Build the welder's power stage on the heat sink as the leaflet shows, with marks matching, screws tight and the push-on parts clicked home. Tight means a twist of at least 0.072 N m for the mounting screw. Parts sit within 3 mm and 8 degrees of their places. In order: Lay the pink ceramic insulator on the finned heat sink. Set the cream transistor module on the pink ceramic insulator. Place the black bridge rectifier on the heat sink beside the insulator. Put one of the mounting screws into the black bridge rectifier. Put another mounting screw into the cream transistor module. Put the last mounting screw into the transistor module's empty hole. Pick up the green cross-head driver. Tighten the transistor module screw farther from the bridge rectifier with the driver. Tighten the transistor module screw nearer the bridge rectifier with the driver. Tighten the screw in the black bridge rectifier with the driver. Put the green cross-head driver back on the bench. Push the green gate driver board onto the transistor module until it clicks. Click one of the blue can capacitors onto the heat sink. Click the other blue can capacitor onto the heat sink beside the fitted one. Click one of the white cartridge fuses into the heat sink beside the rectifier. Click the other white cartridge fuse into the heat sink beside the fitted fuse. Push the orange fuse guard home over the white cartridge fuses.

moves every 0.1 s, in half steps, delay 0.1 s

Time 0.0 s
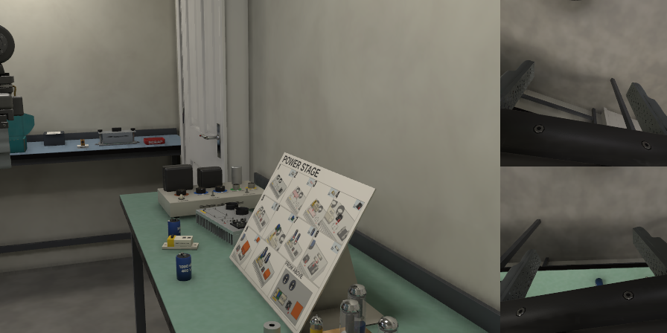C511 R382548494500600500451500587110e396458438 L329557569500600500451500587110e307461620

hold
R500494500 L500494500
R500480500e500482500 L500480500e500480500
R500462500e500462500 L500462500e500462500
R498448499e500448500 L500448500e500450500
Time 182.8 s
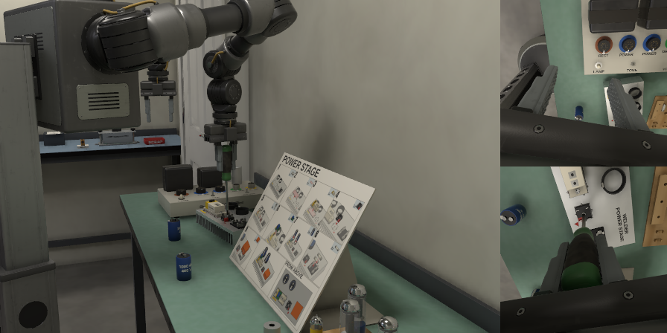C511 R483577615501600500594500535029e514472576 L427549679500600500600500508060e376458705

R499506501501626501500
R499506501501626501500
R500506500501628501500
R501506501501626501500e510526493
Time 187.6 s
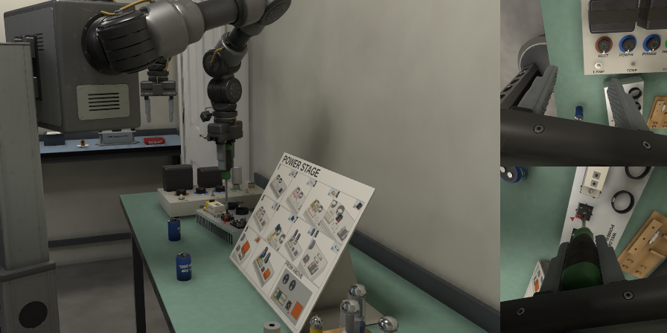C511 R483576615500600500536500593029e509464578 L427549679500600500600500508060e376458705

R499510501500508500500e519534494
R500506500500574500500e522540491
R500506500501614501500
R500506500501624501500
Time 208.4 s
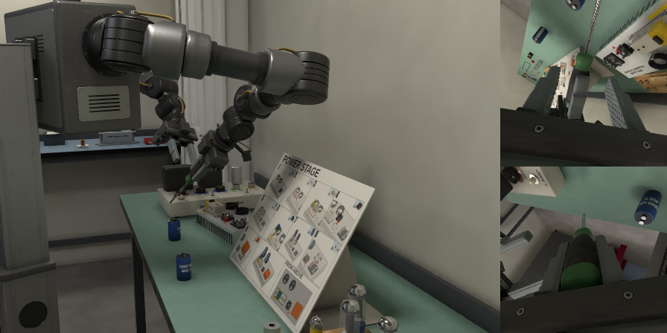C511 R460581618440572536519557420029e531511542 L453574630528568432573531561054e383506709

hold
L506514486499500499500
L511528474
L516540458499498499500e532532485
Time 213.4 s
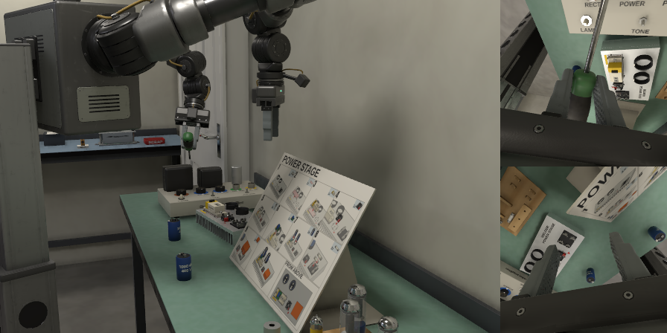C511 R513549575500600500474500404060e529459520 L450570674489588454599511496025e400477702

L488504632522560480500e516498491
L489508631519562480500e506504497
L489520628517560477500e504520502
L492536626514560477500e497536508
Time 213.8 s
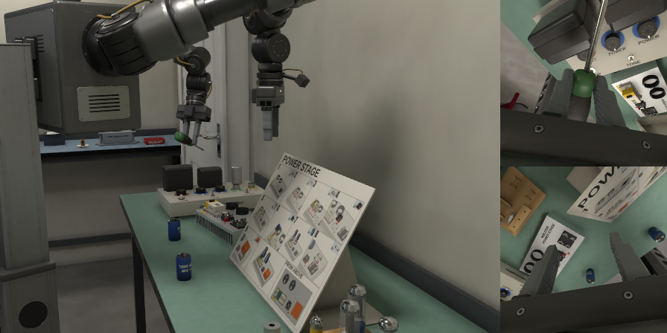C511 R513549575500600500474500403060e529459520 L448571702487595473589500454025e403477700

R500498500 L493558617513558475500e494558511
L495580602510556475500e494574511
L496598579508552476500e492584512
L499610558505550476500e495592507
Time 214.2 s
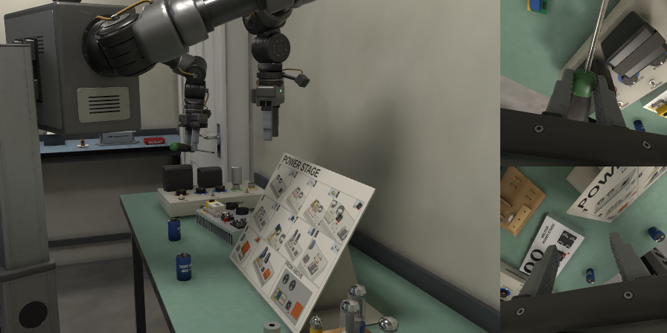C511 R513549576500600500474500403060e529459520 L447584721495598483566490425025e403489702

L498620537504546478500e496596501
L500624521501542480500e501594489
L501620510501536483500
L501610501501528486500
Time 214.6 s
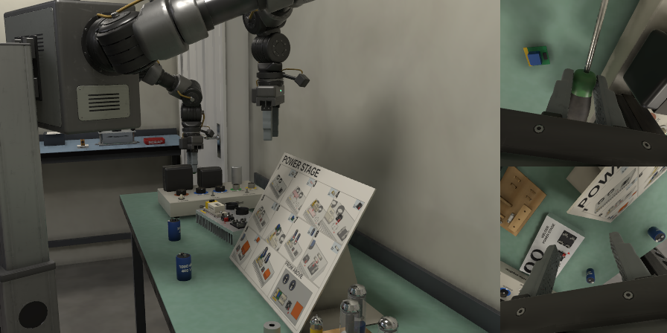C511 R513549575500600500474500403060e530459521 L447604726502599484544484411025e403502701

L500590500500520492500
L499572499
L500546500501504499513
L500522500
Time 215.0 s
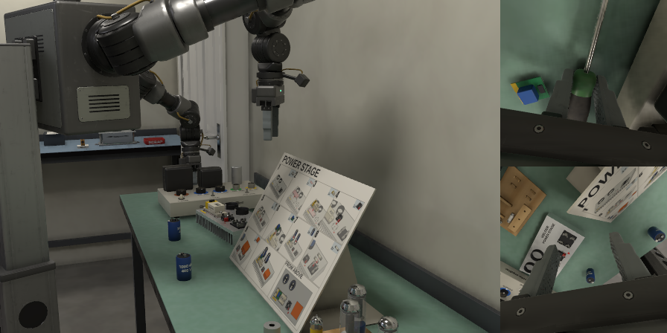C511 R513549576500600500474500403060e529459520 L447620727505598483532482407025e406517696

hold
hold
hold
hold
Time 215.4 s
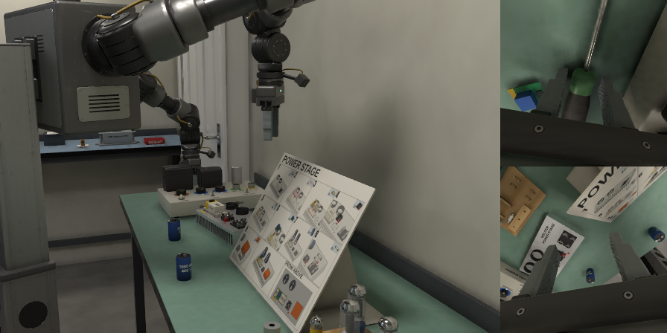C511 R513549575500600500474500403060e529459520 L447622727505599484532483407038e407520695

L500482500
L500460500500502500506
R500500500 L496440504503520500500e482448525
L488434508506542500500e485446522
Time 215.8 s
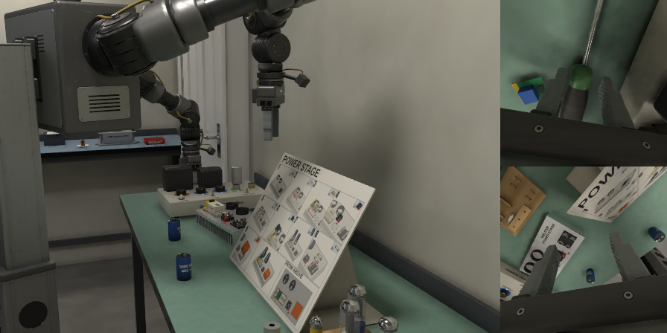C511 R513549575500600500474500403060e529459520 L447617727505599484531483406044e406516697

L478442517508564500500e486454518
L469460525511578501500e485466516
L462480532513586499500e478480517
L461492535513588496500e472490520
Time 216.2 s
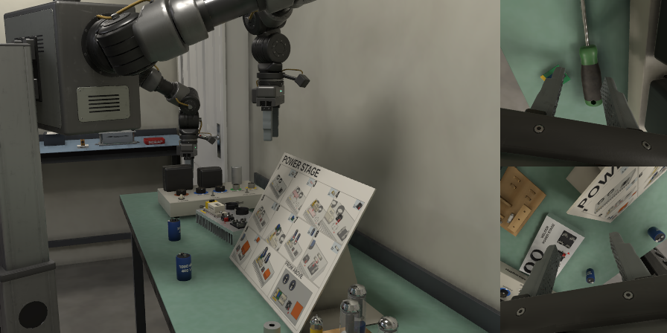C511 R513549575500600500474500403060e529459521 L442607731499600491482491402044e401507702

L461508538513588496500e467498517
L466520534512584495500
L475534526509566495500
L488536514504544496500
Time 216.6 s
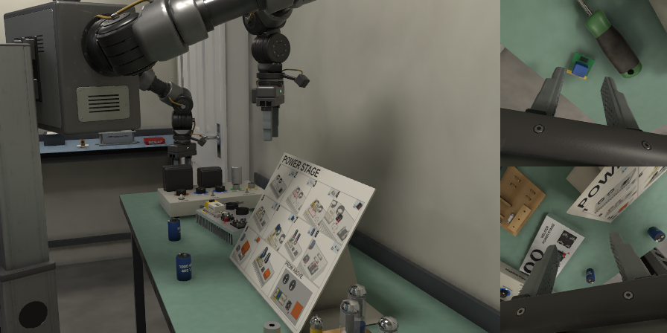C511 R513549576500600500474500403060e529459520 L435610738499600499434499425044e395507704

L496530504503522497500
hold
hold
hold
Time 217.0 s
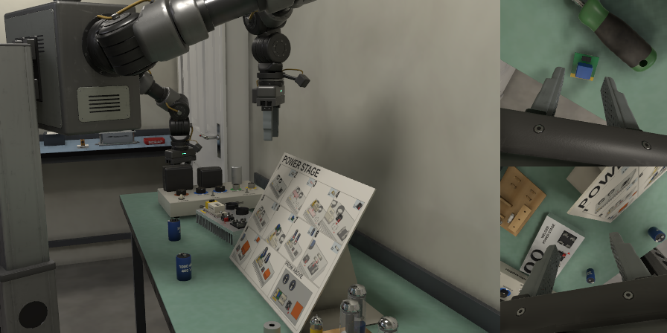C511 R513549576500600500474500403060e529459520 L435614738500600500427501432044e395509704

hold
hold
L500514500500500500490
L499528501
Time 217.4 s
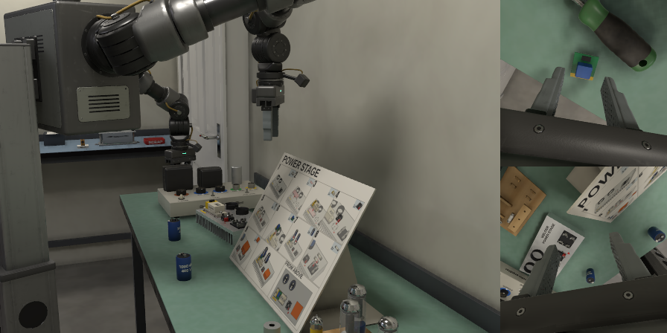C511 R513549576500600500474500403060e529459520 L435615738501600500427501432044e395509704

L499538501
L500534500
L501522499
hold
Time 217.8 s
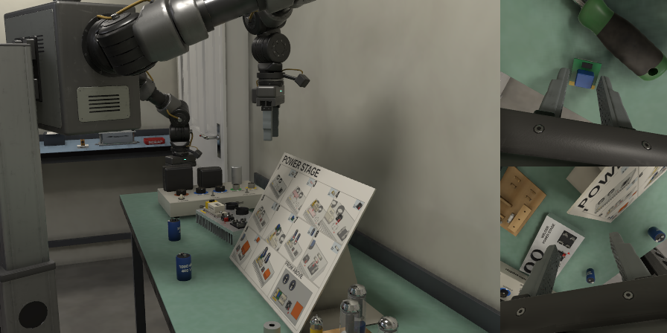C511 R513549576500600500474500403060e529459520 L435621738500600500427500432034e398515702

hold
L500498500500500500466
hold
hold
hold
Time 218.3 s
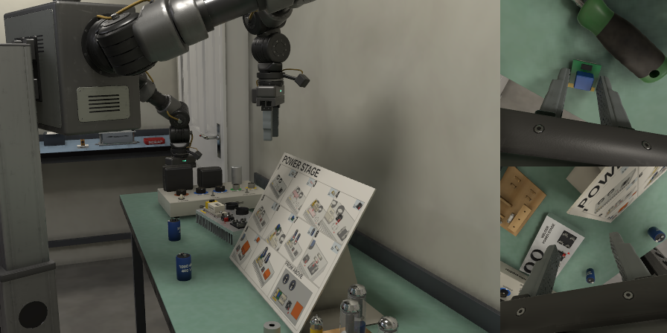C511 R513549575500600500474500403060e529459520 L435621738500600500427500432026e398515702

hold
hold
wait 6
L500476500
L500450500
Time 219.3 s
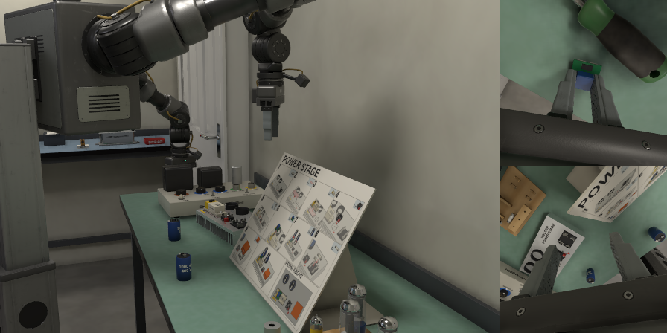C511 R513549576500600500474500403060e529459520 L435620738500600500427500432019e397514702

L502418493500502500500
L504402483
L509390471499504501500
L513392458499504501500
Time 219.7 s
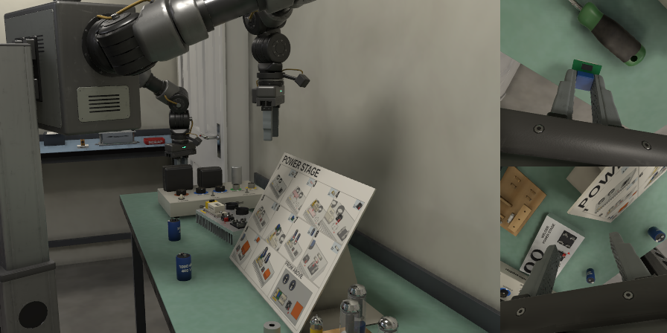C511 R513549576500600500474500403060e529459520 L436603736500600501426501433019e391499707

L521402440499506501500
L526414425499506501500
L531432410499506501500
L533448400500506500500
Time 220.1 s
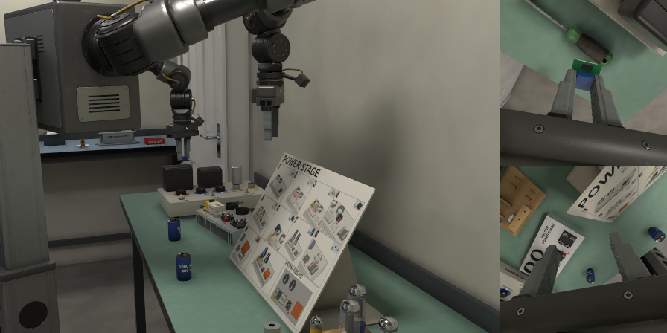C511 R513549576500600500474500403060e529459520 L440586723500600501423500436019e389486708

L537464391500508500500
L540476389500508500500
L541484387497508500500
L541488387497508500500
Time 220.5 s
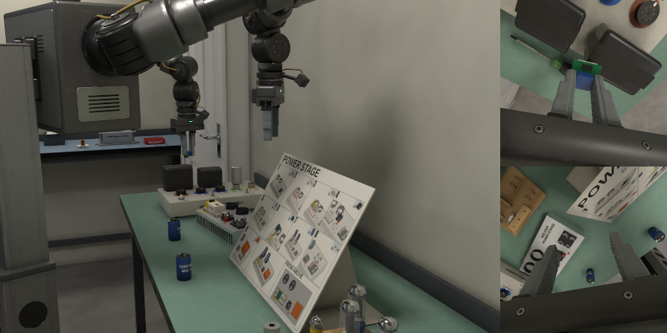C511 R513549575500600500474500403060e529459521 L448580702500600501420501440019e394482706

L540490386499508501500
L540490386500506500500
L540490386500506500500e564490464
L540490386500508500500
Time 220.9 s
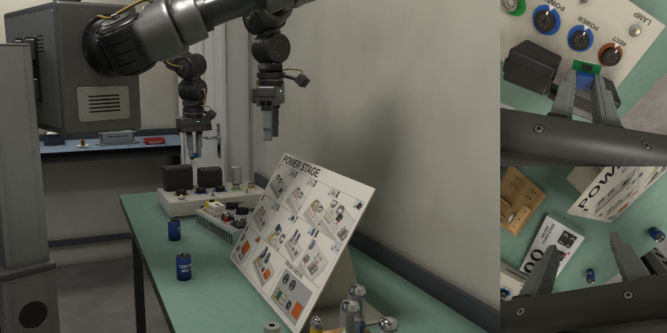C511 R513549576500600500474500403060e529459521 L455578683500600501418501443019e402482702

L540492389500508500500
L540494389500506500500
L540504389499506501500
L538514390497506500500
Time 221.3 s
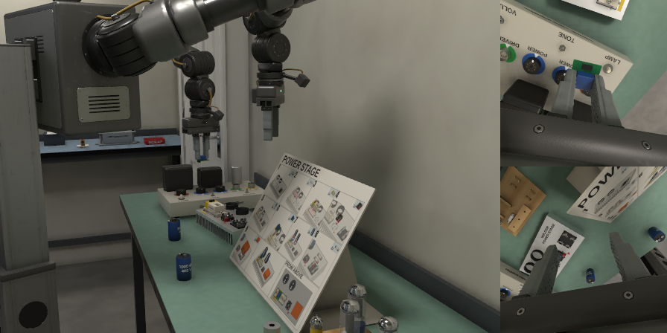C511 R513549575500600500474500403060e529459520 L463577659500600501415500447019e419481690

L536534394499506499500
L535550404499506499500
L526574425
L517586450500504500500
